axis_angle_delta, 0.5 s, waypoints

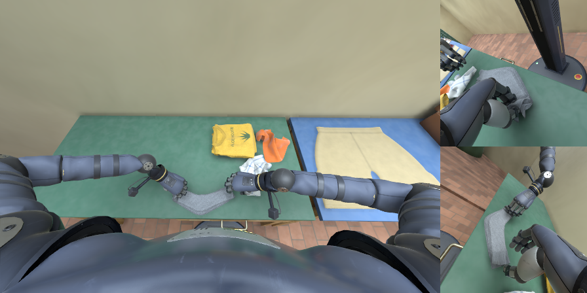R 287 -55 902, 2 13 -99, 14 98 14, 35, tips 15 22 125, 21 71 125, 4 71 125, -13 73 122, -28 74 109. L 287 214 833, 3 7 -100, 41 91 8, 0, tips 17 -45 121, 21 -60 125, 4 -57 123, -12 -55 122, -28 -57 110. Base. Head 3 58. Camera 118 4 1528, 53 3 -85, 5 -100 0

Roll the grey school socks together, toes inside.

right position: 0.0 0.0 0.0; gripper: 3.5; thumb: 0.0 0.0 0.0; index: 0.0 0.0 0.0; middle: 0.0 0.0 0.0; ring: 0.0 0.0 0.0; little: 0.0 0.0 0.0
left position: -0.9 -2.1 1.3; rotation: 0.92 -0.40 -0.01 17.8; thumb: 0.1 -1.0 -0.4; index: -0.1 1.1 -0.4; middle: 0.0 0.2 -0.1; ring: 0.0 0.0 0.0; little: 0.0 0.0 0.0
base: 0.0 0.0 0.0
head: -0.2 0.0
